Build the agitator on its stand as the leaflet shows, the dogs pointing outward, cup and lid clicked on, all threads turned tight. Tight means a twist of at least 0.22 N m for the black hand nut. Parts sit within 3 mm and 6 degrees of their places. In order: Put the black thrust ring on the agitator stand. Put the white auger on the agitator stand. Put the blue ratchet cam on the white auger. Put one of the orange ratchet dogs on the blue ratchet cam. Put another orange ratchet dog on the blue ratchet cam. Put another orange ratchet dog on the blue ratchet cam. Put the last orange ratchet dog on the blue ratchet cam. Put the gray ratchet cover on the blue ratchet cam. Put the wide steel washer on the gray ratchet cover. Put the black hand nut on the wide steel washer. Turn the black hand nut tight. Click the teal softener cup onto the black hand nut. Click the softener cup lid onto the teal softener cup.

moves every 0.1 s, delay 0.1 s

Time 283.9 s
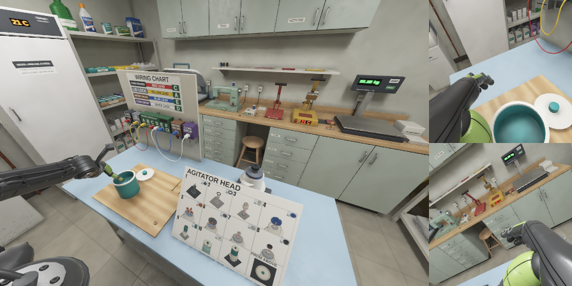C532 R628545284440539570577505563096t515488623i521606624m504606625r487607622l472604602e619548163 L382624375524590535582500443096t515532610i521377614m504376614r488377611l472386595e378551275

L511515510t500501499m500502501
L506515505t500503498
L503514502t500501499
L501514500t500497502r500501500
L500513499t500496502i500503501m500502501
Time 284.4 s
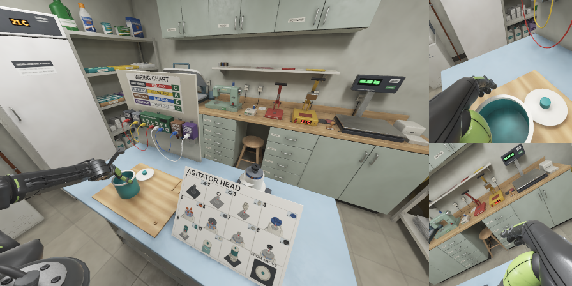C532 R628545284440539570577505563096t515488623i521606624m504606625r487607622l472604602e619548163 L387633379524591535583500444096t515526614i521383617m504383618r488382615l472386595e380555282

L500507499t500500501i501500500m500500501
Lt500500501i500499500m500499500
hold
hold
Lt500496502i500506504m500506504r500503503l500505504
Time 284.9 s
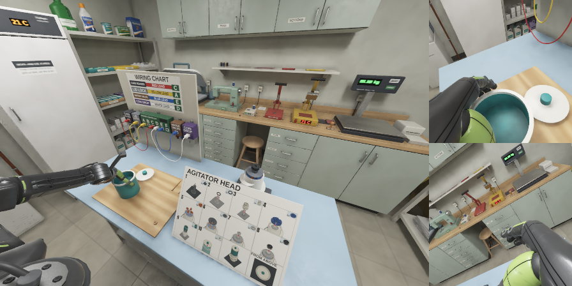C532 R628545284440539570577505563096t515488623i521606624m504606625r487607622l472604602e619548163 L387636379524591535583500444096t515524617i521383618m504382619r488383615l472386595e381556283

Lt500494503i500507504
Li500508504m500506503r500504503l500505504
Li500507504m500506503r500506503l500505504
Li500503502m500506503r500506503l500507505
Lt500495503i500499500m500505502r500505503
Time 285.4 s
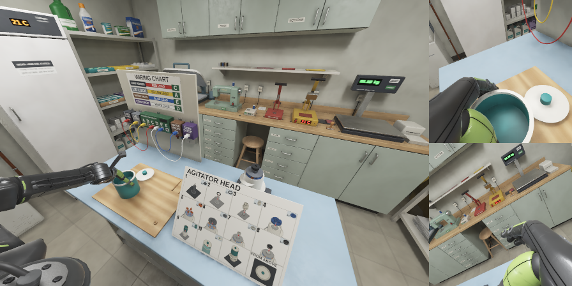C532 R628545284440539570577505563096t515488623i521606624m504606625r487607622l472604602e619548163 L387636379524591535583500444096t515518620i521391622m504390623r488387619l472392600e381556283

Li500499499m500505501r500505502l500504502
Lt501500500m500505500r499505501l500504502
Lm500505500r499505500l500505502
Lm500505500r500505500l500505502
Lt500498500m500505500r500505500l500505502
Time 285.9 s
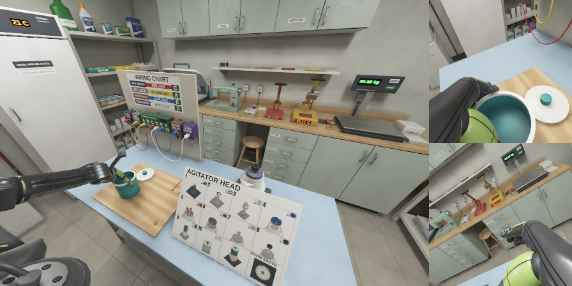C532 R628545284440539570577505563096t515488623i521606624m504606625r487607622l472604602e619548163 L387636379523591535583500444096t515519620i522391623m504399625r487397621l473406607e381556283

Lm500505500r500505500l499506501
Lt499492503i499506502m500501500r500503500l499493497
Lt500482505i499510503m500502500
Lt501473506i499514504m500505500
Lt501472505i499515504m500507500
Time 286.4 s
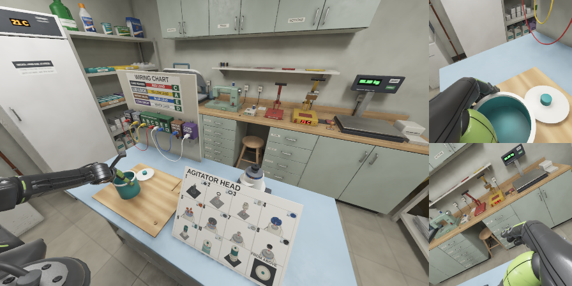C532 R628545284440539570577505563096t515488623i521606624m504606625r487607622l472604602e619548163 L387636379523591536583501444096t515518620i521393624m504401625r487402621l473408608e381556283

Lm500509500
Lt499476504
Lt498477504
Lt497478503m501512500r500505501
hold
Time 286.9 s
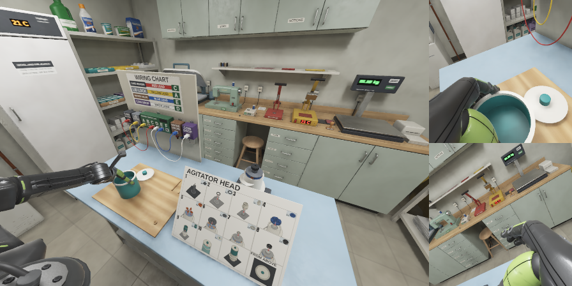C532 R628545284440539570577505563096t515488623i521606624m504606625r487607622l472604602e619548164 L387635379523590536583501444096t517514622i522391623m504399625r487403622l473406607e380556283

L499501500
L499494500
L501484500500500500500
L505473500501501500500t496479503i498518505r501504500
L510468500500502500500
L525468500500506500500
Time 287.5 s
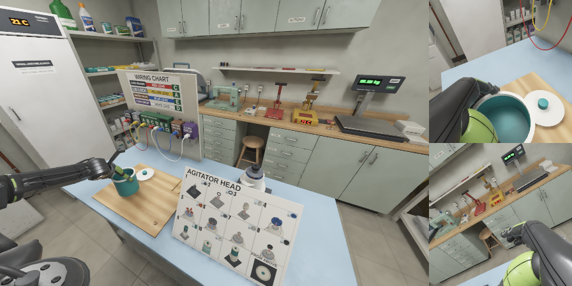C532 R628544284440539570577505563096t515488623i521606624m504606625r487607622l472604602e620548163 L389628379524590536582501443096t516513622i522392623m503399625r487402622l473405607e380554280

L539469501500509500500
L549469502500511500500
L554469503500512500500
L555469503500513499500t497480503m502513500
L555470502500513499500
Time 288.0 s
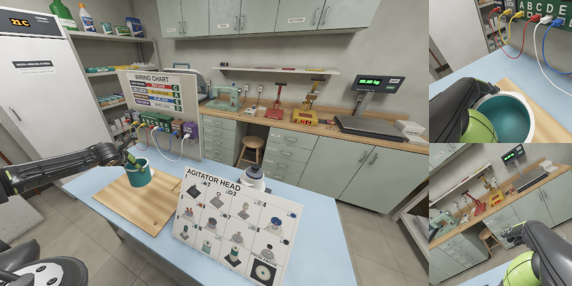C532 R628545284440539570577505563096t515488623i521606624m504606625r487607622l472604602e619548163 L415610380531590530569501428096t516513622i522392623m503399625r487402621l473405607e380554282

L555470501500513500500
L555471501500513500500
L556471501500513499500
L556472500500513499500
L557473499500514500500e517506529
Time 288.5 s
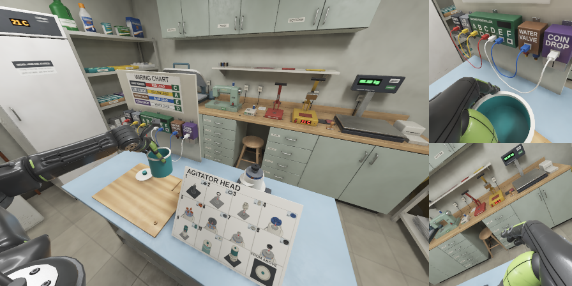C532 R628545284440539570577505563096t515488623i521606624m504606625r487607622l472604602e619548163 L445595380537590522550500413096t516513622i522392623m504399625r487402621l473405607e386559293

L557475499500515500500t496481503i497518505e521503532
L558476499500515499500e524501532
L557477498500515499500e528503532
L558478497500515500500e529502531
L559482496500515500500
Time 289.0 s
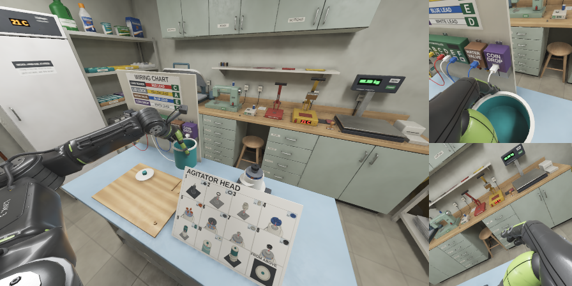C532 R628545284440539570577505563096t515488623i521606624m504606625r487607622l472604602e619548163 L473584380542590512527500404096t514514622i522393624m504399625r487402621l473405607e396560307

L560484495501515499500
L560486495501514499500t499481503
L560489494501514500500
L561492493501513500500
L561495493502513499500e541497519
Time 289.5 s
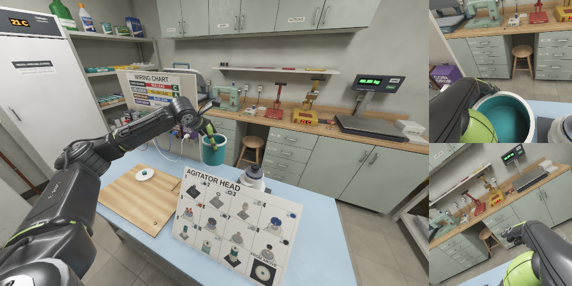C532 R628545284440539570577505563096t515488623i521606624m504606625r487607622l472604602e619548163 L509578377543590500498500400096t515513622i522393624m504399625r487402621l473404607e420561324

L561497492502513499500
L559498492502513499500t499482503i497516504
L558499492502513499500
L552500493501511499500
L543503494501509499500
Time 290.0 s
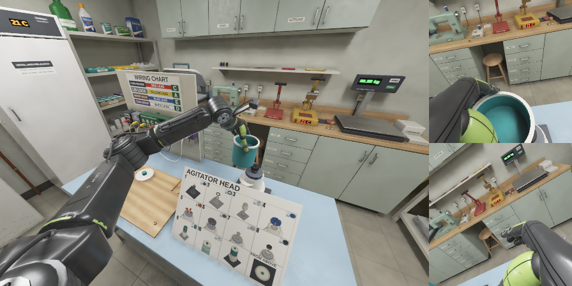C532 R628545283440539570577505563096t515488623i521606624m504606625r487607622l472604602e618548163 L541578373543590491474503403096t515514622i522392623m504399626r487402621l473404607e444560331

L526512496501505499500
L511520498501503500500e508509500
L501520500e501506500
L498515500
L498507499
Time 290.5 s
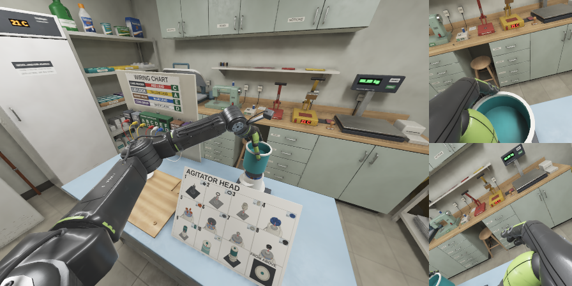C532 R628545283440539570577505563096t515488623i521606624m504606625r487607622l472604602e618548163 L548586372542590490469504405096t515514622i522392623m504399626r487402621l473404606e449563331

hold
hold
hold
hold
hold
L497499500
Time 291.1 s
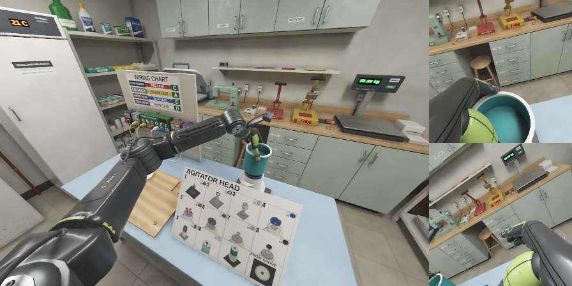C532 R628545283440539570577505563096t515488623i521606624m504606625r487607622l472604602e618548163 L549587372542590490469504405096t515514622i522392623m504399626r487402621l473404606e448564331

L496499499
L496498499
hold
hold
Lt498483503i496517505m502513501r502504501
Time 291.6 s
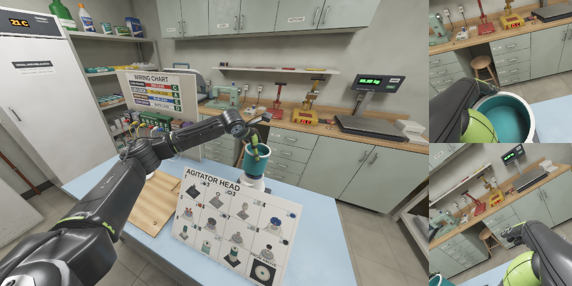C532 R628545283440539570577505563096t515488623i521606624m504606625r487607622l472604602e618548163 L548587371542590490469504405096t515514622i522392623m504399626r487402621l473404606e448564331

L499500499
L499503499499500499500
L499505499
L498505500
L498504499500500499500
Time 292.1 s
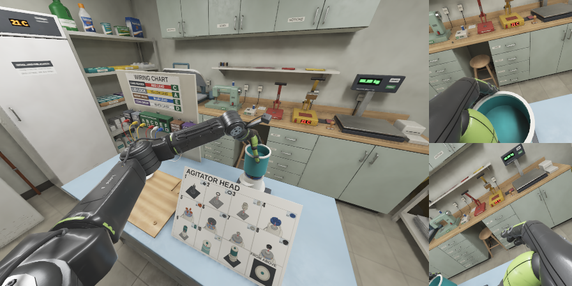C532 R628545283440539570577505563096t515488623i521606624m504606625r487607622l472604602e618548163 L548589371543590489469503405096t515514622i520393624m504399626r488402622l473404606e448565331

L498504499500500498500
L499504499499500498500
L499504499
L499504499499500499500
L499505499
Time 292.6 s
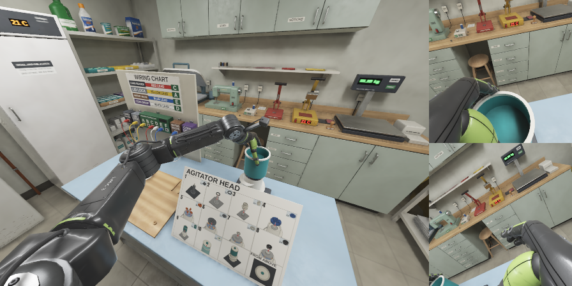C532 R628545283440539570577505563096t515488623i521606624m504606625r487607622l472604602e618548163 L548592371545588488469503405096t515513622i520393624m504399626r488402622l473404606e447567331

L499505500500500499500
L499504499500500499500
L498504499
L498505499t497483503i499517504m502513500r501505501
L499504500500500499500
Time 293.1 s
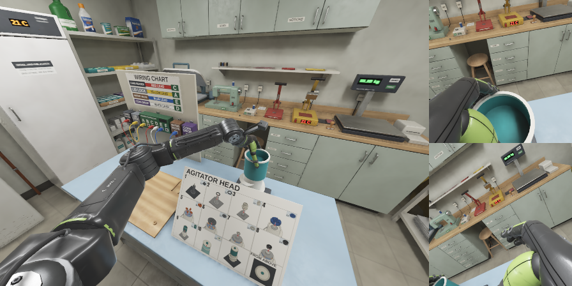C532 R628545283440539570577505563096t515488623i521606624m504606625r487607622l472604602e618548163 L548595371546588488469503405096t516513622i521393624m504399626r488402622l473404606e446569330

L499504500
L498505500
L499504499
L499504499
L499505499
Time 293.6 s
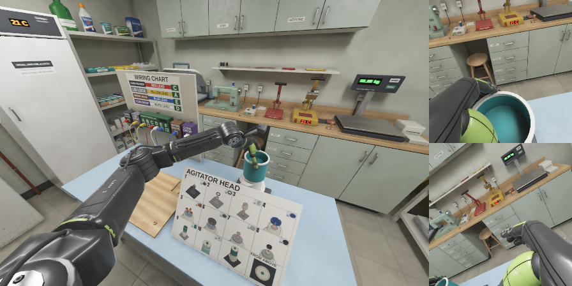C532 R628545283440539570577505563096t515488623i521606624m504606625r487607622l472604602e618548163 L548597371547588488469503405096t515514622i521395624m504399626r488402622l473404606e446571330

L498505500
L498499500
hold
hold
L499499499
